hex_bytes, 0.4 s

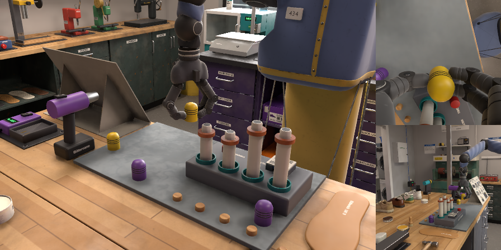R 8 410 1017, 2 100 0, 89 -2 46, 29, tips 0 -25 158, 15 26 160, -15 27 160. Base. Camera 1428, 0 39 92, 100 0 0

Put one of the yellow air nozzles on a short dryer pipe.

40F7585E57E87E2800E85800800800800800800800800800800800800
